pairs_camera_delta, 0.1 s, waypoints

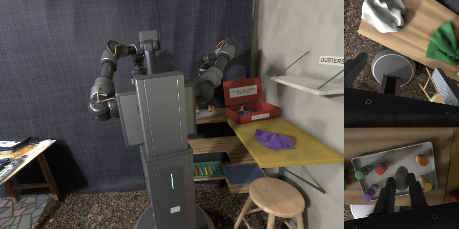R 262 -154 1447, 5 88 48, 97 -16 18, 21. L -229 -221 1345, 9 93 36, 97 -17 20, 110. Base. Camera 548, -8 -93 -36

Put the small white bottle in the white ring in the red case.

R: position x=+24 y=+5 z=-40 rotation rx=-0.3 ry=+0.2 rz=-0.1 grip=-8 | L: position x=+0 y=+0 z=+0 | base forward=+0 left=+0 turn_left=+0.0
